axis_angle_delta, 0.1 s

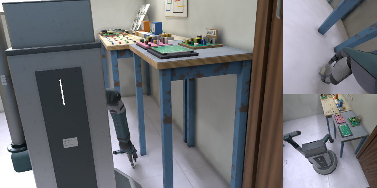R 502 -329 33, -6 -11 -99, 89 -46 0, 28, tips 15 18 124, 15 76 125, 6 44 75. Base. Camera -927 -64 993, 92 -22 -31, -25 -97 -6

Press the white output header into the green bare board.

position: -0.1 0.0 -1.0; rotation: 0.04 0.25 -0.97 0.2; gripper: 2.7; thumb: 0.0 0.0 0.0; index: 0.1 0.1 0.0; middle: 0.0 0.0 0.0
base: 0.0 0.0 0.0
